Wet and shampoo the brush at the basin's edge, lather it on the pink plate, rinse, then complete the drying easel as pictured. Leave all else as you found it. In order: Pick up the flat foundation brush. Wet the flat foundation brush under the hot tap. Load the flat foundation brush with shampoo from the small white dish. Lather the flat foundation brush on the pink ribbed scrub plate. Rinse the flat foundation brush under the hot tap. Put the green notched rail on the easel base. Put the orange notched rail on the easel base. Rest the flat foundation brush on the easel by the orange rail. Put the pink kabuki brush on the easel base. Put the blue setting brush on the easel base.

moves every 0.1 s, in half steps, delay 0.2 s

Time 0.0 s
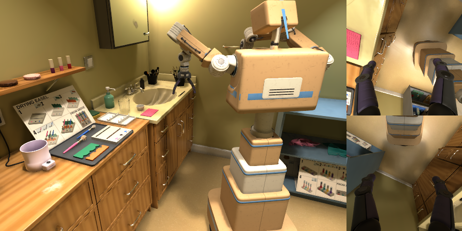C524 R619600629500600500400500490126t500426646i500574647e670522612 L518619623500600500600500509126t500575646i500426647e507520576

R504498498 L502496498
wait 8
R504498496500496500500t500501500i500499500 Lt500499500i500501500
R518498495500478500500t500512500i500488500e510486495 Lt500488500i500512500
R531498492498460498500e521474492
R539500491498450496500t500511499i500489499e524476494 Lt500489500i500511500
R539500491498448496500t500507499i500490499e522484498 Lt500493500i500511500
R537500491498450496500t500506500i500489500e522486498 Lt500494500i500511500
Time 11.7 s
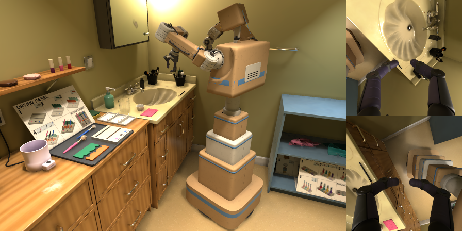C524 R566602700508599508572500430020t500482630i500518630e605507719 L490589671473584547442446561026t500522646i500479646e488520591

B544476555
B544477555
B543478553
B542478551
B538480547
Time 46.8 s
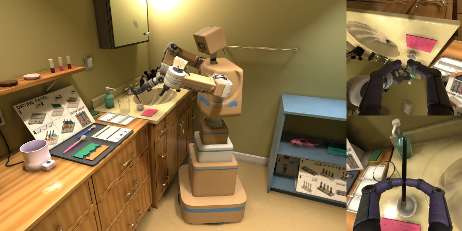C524 R429628642417556503522528593003t500490630i500510630e498554680 L477623617457572554462540417012t500514646i500486647e500572528

R524504452517448489500t500510494i500483487 L493524515
R525506454517448489500t500512492i500480485 L493522511
R524506452517448489500t500513491i500478483 L493520511
R524506452517448489500t500515490i500476481 L495520512
R522506452515448489500i500476480 L495518512
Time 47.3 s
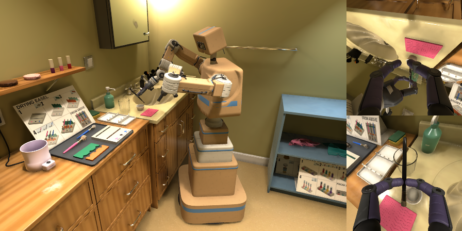C524 R435630628428565477479512597003t500490630i500510630e499552688 L474631621457572554462540417012t500514646i500486647e498579531

R522506450515446487500t500515490 L493520511
R522506452517448487500 L493520511
R522506450517448489500 L493520511
R521508454515454491500 L495518510
R515516465512464493500t500513491i500477482 L495518512
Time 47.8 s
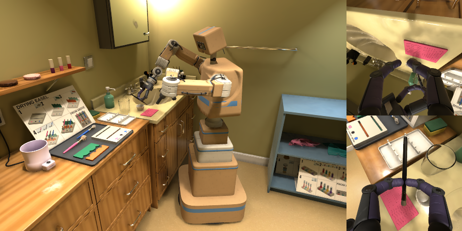C524 R441633614452577459437502577002t500491630i500510630e498553687 L472637624457572554462540417012t500514646i500486647e497584533

R512524477508476493500t500513492i500478483 L493520513
R507528489502488496500t500509494i500483487 L493520513
R504530498500496500500t500506497i500487491 L495520512
R502520502 L493520511
R502508502 L495518510
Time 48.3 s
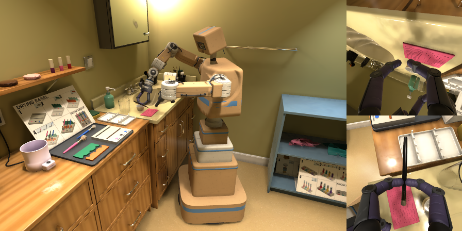C524 R444639607467583455420500560002t500491630i500510630e496558682 L469644627457572554462540417012t500514646i500486647e496589536

L498510506
L500502504
hold
hold
hold
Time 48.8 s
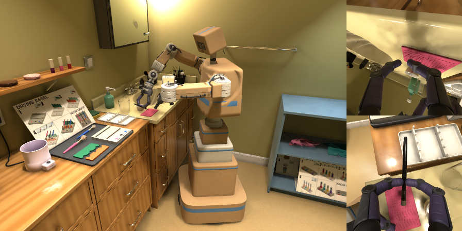C524 R444641607466583455420500560003t500490630i500510630e495559682 L468647629457572554462540417012t500514646i500486647e496591537

hold
L502498498
R502498498
hold
hold
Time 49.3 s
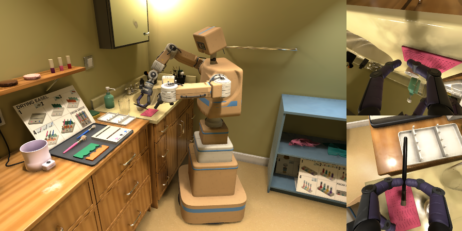C524 R444641607466583455420500560003t500490630i500510630e495559682 L468647629457572554462540417012t500514646i500486647e496592537

R504496502 L502496500
hold
R502502502 L504502500
R504512500 L506514500
R506516500 L504518500
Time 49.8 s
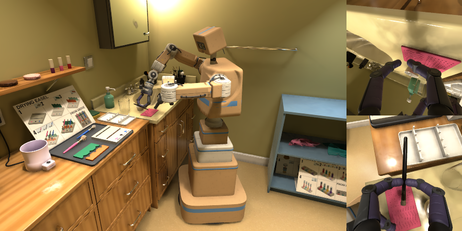C524 R444641607466583455420500560003t500490630i500509630e495559682 L468647629457572554462540417012t500514646i500486647e496592537

R506516500 L504518500
R504514500 L504514500
R504512500 L502510500
R502510500 L502506500t500501501
R502508500
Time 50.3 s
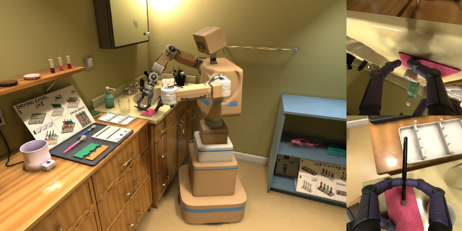C524 R445646607466583455420500560003t500490630i500509630e494562681 L468652628456572554462540417011t500513645i500486647e496595536

R502504502 Lt500504502
hold
Lt500505502
Lt500506503
Lt500507503
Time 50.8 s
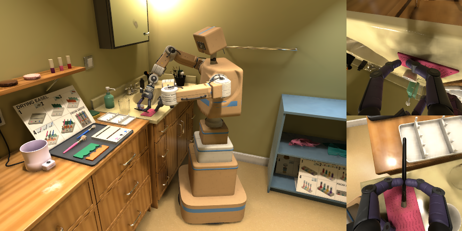C524 R445648607466583455420500560003t500490630i500509630e494563681 L468652628456572554462540417009t500511645i500486647e496596536

R512498493
R532498477 Lt500507503
R513496491 Lt500508503
R458498533t500507495
R460498533 Lt500508503
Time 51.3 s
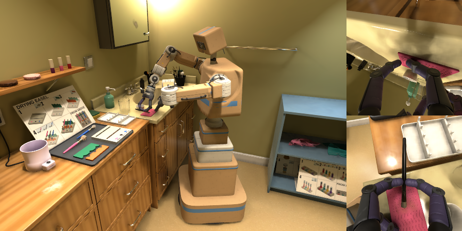C524 R448648604467583455420500559003t500490631i500509630e494562679 L468652628456572554462540417010t500512645i500486647e496596536

R527498484e505494484 Lt500509503
R538496475t500508495i500488492
R479496518 Lt500510503
R466498529
R523498486
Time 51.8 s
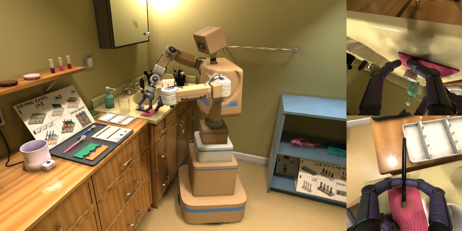C524 R446648605466583455420500560003t500490630i500509630e494562681 L468652628456571554462540417011t500513646i500486647e496596536

R538498473 Lt500510503
R479496518 Lt500510503
R466498529 Lt500510503
R525498486
R538498473
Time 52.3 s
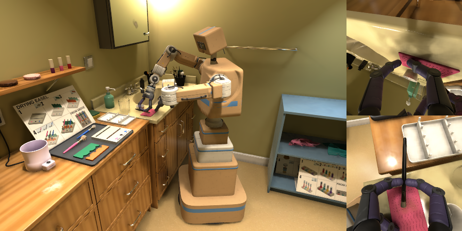C524 R442648609466583455420500560003t500490630i500510630e494563682 L468652629456571554462540417011t500513645i500486647e496596536

R475496518 Lt500511504
R466498527
R525498486
R538498475
R479496518
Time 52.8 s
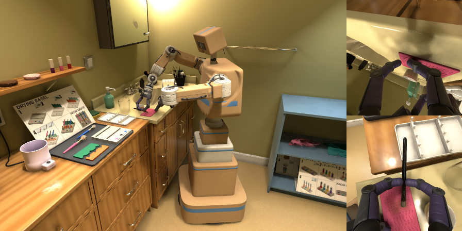C524 R443648608466583455420500560003t500490630i500510630e494563680 L468652629456572554462540417012t500514646i500486647e496595536

R466498527
R527498484
R538496475 Lt500511503
R477496518
R466498527
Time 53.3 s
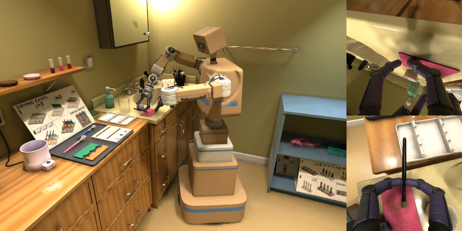C524 R447648605467583455420500559003t500490630i500510630e494562680 L468652629456572554462540417012t500514646i500486647e496596536

R527500484
R538498475
R477496518t500509494i500487491 Lt500510503
R466498527t500508495i500488493
R527498482
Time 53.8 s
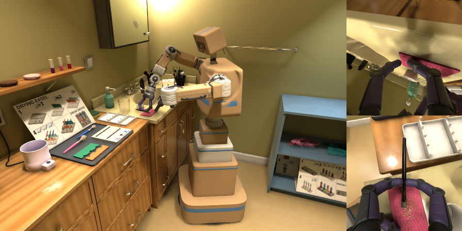C524 R446648606466583455420500560003t500490630i500510630e494563681 L468652629456571555462540417012t500515646i500486647e496596536

R538496475
R477496520i500488492
R466498527
R527498484 Lt500509503
R538498475
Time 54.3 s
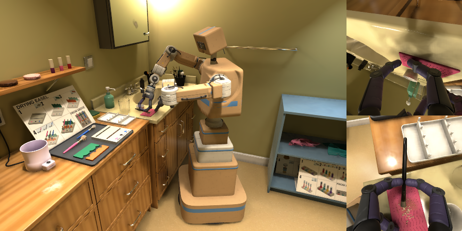C524 R442648608466583455420500560003t500490630i500510630e493564682 L468652629456571555462540417012t500514646i500486647e496596536

R477498518
R466498527
R525498484e505494484
R538496475
R477496520 Lt500509503
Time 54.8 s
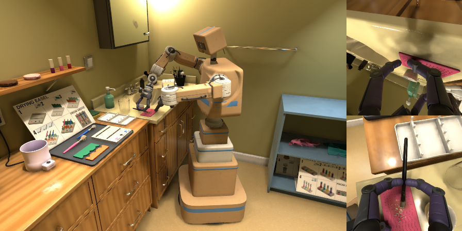C524 R443648608467583455420500560003t500490630i500510630e494562680 L468652629456572554462540417012t500514646i500486647e496595536

R466498527
R523500486 Lt500508502
R538498475t500508494
R477496520
R466496527
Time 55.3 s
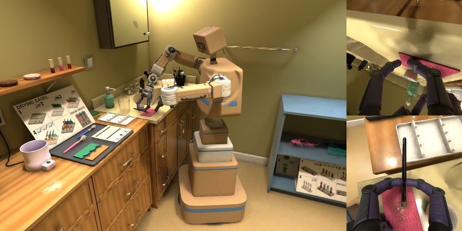C524 R447648605467583455420500559003t500490630i500510630e494562680 L468652629456572554462540417012t500514646i500486647e496596536

R525498484i500488493
R538498473 Lt500508503
R477498518
R445498542
R466498529t500508495
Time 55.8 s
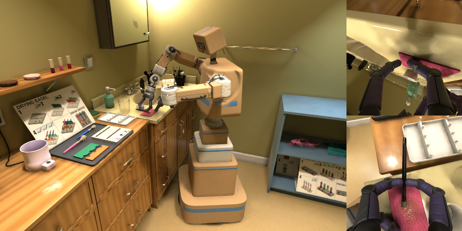C524 R446648605466583455420500560003t500490630i500510630e494563681 L468652629456571555462540417012t500514645i500486647e496596536

Ri500488492
R502496502
hold
R521498484 Lt500507503
R555498456
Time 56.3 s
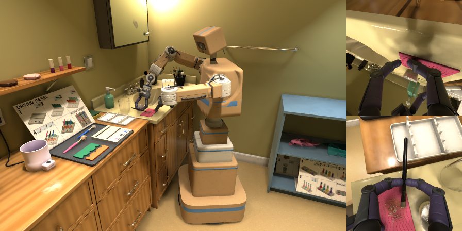C524 R439648611466583455420500560003t500490630i500510630e493564683 L468652629456571554462540417012t500514645i500486647e496596536

R540498469
R473498520
R464498527
R527498484
R538496475
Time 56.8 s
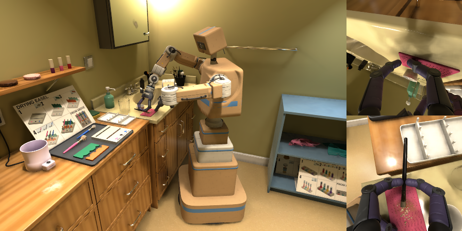C524 R441648609466583455420500560003t500490630i500510630e493564681 L468652628456571554462540417011t500514646i500486647e496596536

R479498518i500486491 L504506500
R466498527i500487492
R525498484i500488492
R538496475 Lt500508503
R479498520
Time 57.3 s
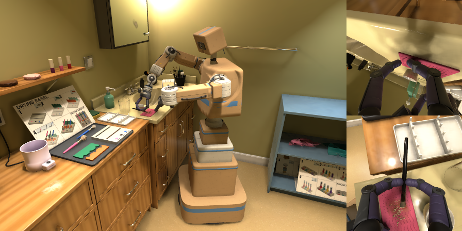C524 R442648608467583455420500560003t500490630i500510630e494563680 L468652628456572554462540417011t500513646i500486647e496596536

R466498529
R525498484
R536496475
R479498518
R468498527
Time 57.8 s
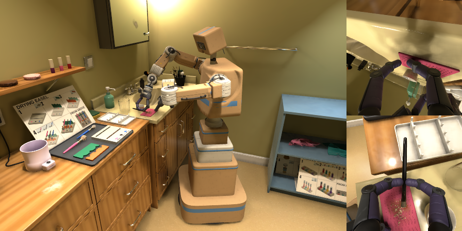C524 R446648605467583455420500559003t500490630i500510630e494563680 L468652628456572554462540417011t500514646i500486647e496596536

R525498484 Lt500508502
R536496475
R479498518 Lt500509503
R468498529
R527498484e507490483
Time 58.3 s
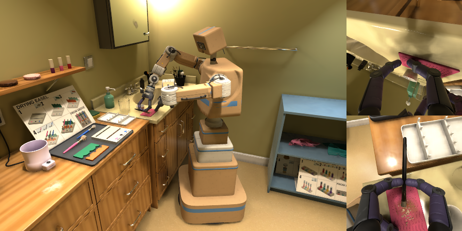C524 R445648605466583455420500560003t500490630i500510630e493564681 L468652628456571554462540417011t500514646i500486647e496596536

R536496475e506490479
R477498518
R466498527
R527498484
R538496475
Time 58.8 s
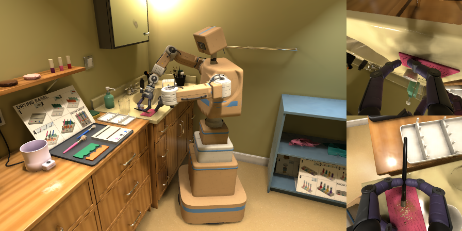C524 R441648609466583455420500560003t500490630i500510630e493563681 L468652628456571554462540417011t500514646i500486647e496596536

R479498518
R466498527
R525500484
R538496473 Lt500509502
R479496518
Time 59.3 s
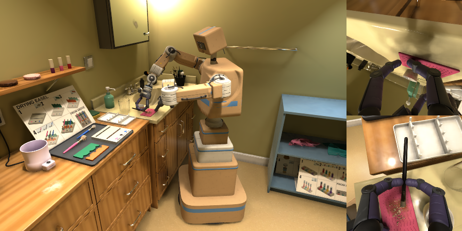C524 R442648608467583455420500560003t500490630i500510630e494563680 L468652628456572554462540417011t500514646i500486647e496595536

R466498529
R525500486
R538496475 Lt500509503
R477496518
R466498527 Lt500508503
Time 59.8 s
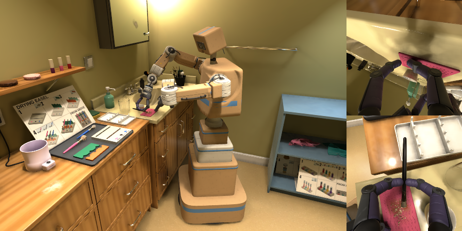C524 R446648605467583455420500559003t500490630i500510630e494562680 L468652629456572554462540417012t500514645i500486647e496596536

R525500484
R538496475 Lt500508504
R479496518
R468498527
R527500484
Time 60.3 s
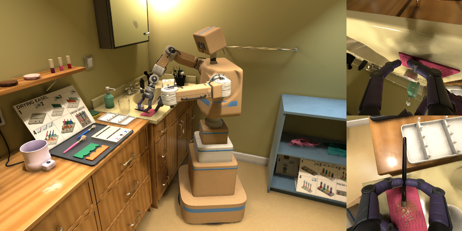C524 R445648606466583455420500560003t500490630i500510630e494563681 L468652628456571554462540417012t500514646i500486647e496596536

R536498475
R477496518
R466498527
R525498486
R538496475
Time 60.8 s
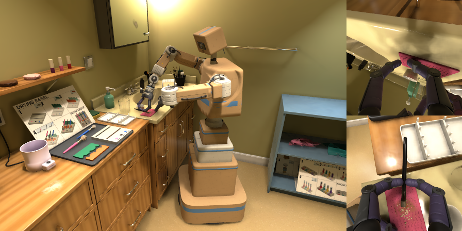C524 R441648608466583455420500560003t500490630i500510630e493564681 L468652628456571554462540417011t500514646i500486647e496596536

R479496518
R445498542
R468500527 Lt500508502
R493498509 Lt500509502
hold
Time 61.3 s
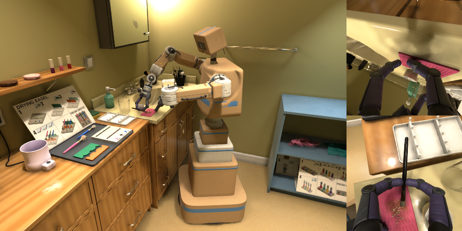C524 R438648610467583455420500560003t500490630i500510630e493565683 L468652628456572554462540417011t500514646i500486647e496596536

hold
R542498471
R570498450
R517496491
R458498533
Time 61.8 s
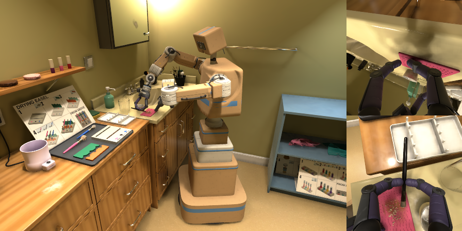C524 R444648606467583455420500560003t500490630i500510630e494563680 L468652629456572554462540417012t500514645i500486647e496596536

R489500511 Lt500508503
R544498471e508488477
R515496491t500509494i500485490
R460496531t500508495i500488492
R489498511
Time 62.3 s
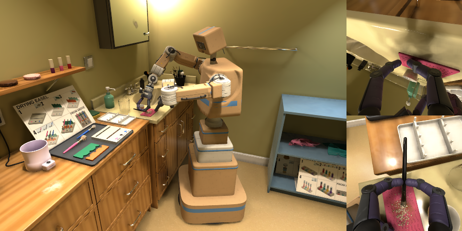C524 R446648605467583455420500559003t500490630i500510630e494562680 L468652628456571554462540417012t500514645i500486647e496596536

R544498471
R515496491t500509494i500485490
R458498533t500508495i500488492
R491500511 Lt500508503
R546498470
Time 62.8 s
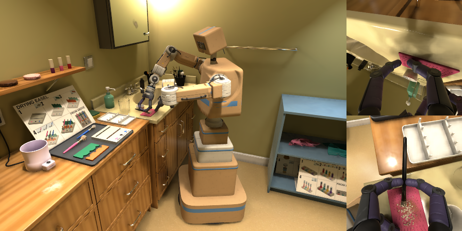C524 R443648607466583455420500560003t500490630i500510630e493563681 L468652628456571555462540417012t500514646i500486647e496596536

R515496491
R458498531
R491498509
R544498471
R514496493
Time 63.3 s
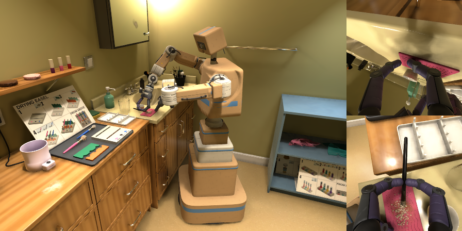C524 R441648609466583455420500560003t500490630i500510630e493563681 L468652628456571554462540417011t500514646i500486647e496596536

R460498531
R491498509
R544498471
R513496491t500509494i500485490
R458496533t500508495i500488492
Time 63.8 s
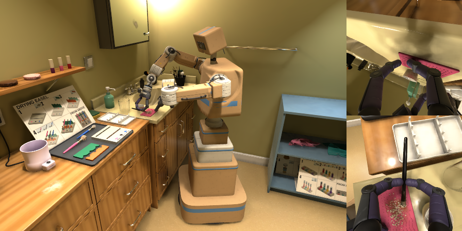C524 R444648606467583455420500560003t500490630i500510630e494563680 L468652628456572554462540417011t500514646i500486647e496595536

R491498511
R544498473
R515496491t500509494i500486491
R460498531t500508495i500488492
R491500509
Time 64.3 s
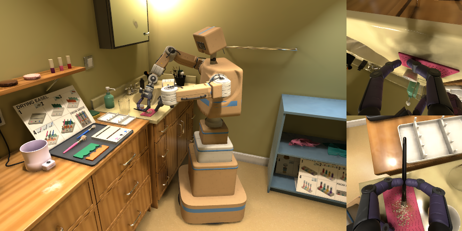C524 R446648605467583455420500559003t500490630i500510630e494563680 L468652628456571554462540417011t500514646i500486647e496596536

R544498471
R514496493 Lt500509503
R460496531
R491498511
R546498470
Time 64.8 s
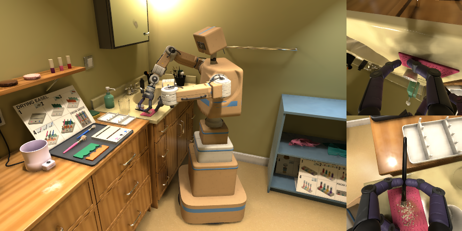C524 R443648607466583455420500560003t500490630i500510630e493564682 L468652628456571555462540417011t500514646i500486647e496596536

R514496493
R460498531
R489500511e500502498
R546498468 Le500498498
R513496491
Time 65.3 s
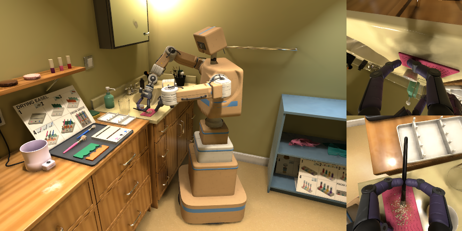C524 R440648609466583455420500560003t500490630i500510630e493564681 L468652628456571554462540417011t500514646i500486647e496596536

R458498533
R491500511
R544498471
R513494491
R460496531
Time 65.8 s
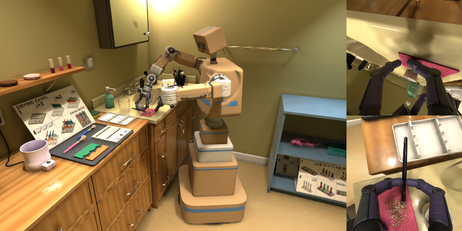C524 R444648607467583455420500560003t500490630i500510630e494562679 L468652628456572554462540417011t500514646i500486647e496595536

R491500511
R546498470
R513496491
R453498536
R451498540
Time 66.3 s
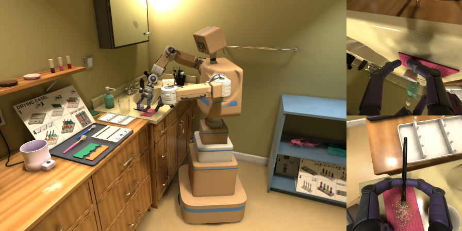C524 R446648605467583455420500559003t500490630i500510630e494563680 L468652628456571554462540417011t500514646i500486647e496595536

R483496517
hold
Rt500509494i500487491
R508498497t500508495i500488493
R544500473
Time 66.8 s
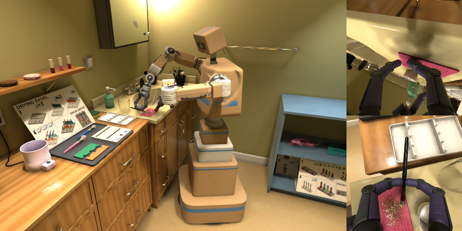C524 R438648611467583455420500560003t500490630i500510630e493564682 L468652628456571554462540417011t500514646i500486647e496595536

R569500455i500488492
R519498490
R460498533
R491498511 Lt500509502
R546498470
